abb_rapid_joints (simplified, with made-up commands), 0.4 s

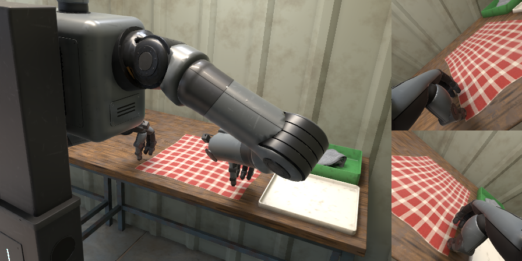R joints -13 74 -35 133 9 -48 65, 410 -266 55, 0 0 -100, 100 9 0, 35, tips 17 21 123, 26 73 124, 6 73 125, -15 73 121. L joints -16 15 -49 125 -29 -79 49, 377 71 52, -1 1 -100, -100 -8 1, 36, tips 17 -20 123, 26 -73 125, 6 -73 125, -15 -73 121. Torso joints 703. Base. Camera -494 -617 587, 81 45 -37, 51 -86 6
T_ROB_R: MoveAbsJ [-13.3,74.5,-34.7,132.7,8.7,-47.5,64.7], v10, fine, tool0;
T_ROB_R: g_MoveTo 35.4;
T_ROB_R: Set_thumb [17.0,20.9,123.5];
T_ROB_R: Set_index [25.9,72.8,124.4];
T_ROB_R: Set_middle [5.6,72.9,124.6];
T_ROB_R: Set_ring [-14.9,72.8,121.1];
T_ROB_L: MoveAbsJ [-16.2,15.3,-48.5,124.9,-29.0,-79.2,49.0], v10, fine, tool0;
T_ROB_L: g_MoveTo 36.1;
T_ROB_L: Set_thumb [17.1,-20.4,123.3];
T_ROB_L: Set_index [25.9,-72.8,124.8];
T_ROB_L: Set_middle [5.6,-73.2,124.9];
T_ROB_L: Set_ring [-14.9,-73.2,120.7];
Set_torso [703.2];
Set_base [0.0,0.0,0.0];

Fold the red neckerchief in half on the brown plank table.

T_ROB_R: MoveAbsJ [-14.2,73.4,-35.3,132.0,6.9,-46.7,64.8], v30, fine, tool0;
T_ROB_R: Set_thumb [17.1,20.9,123.3];
T_ROB_R: Set_index [25.7,72.9,124.3];
T_ROB_R: Set_ring [-15.0,72.9,121.1];
T_ROB_L: MoveAbsJ [-16.7,15.4,-49.0,124.4,-29.1,-78.5,49.4], v30, fine, tool0;
T_ROB_L: Set_thumb [17.2,-20.5,123.8];
T_ROB_L: Set_index [25.8,-72.5,124.8];
T_ROB_L: Set_middle [5.6,-73.4,125.0];
T_ROB_L: Set_ring [-15.4,-73.0,120.7];
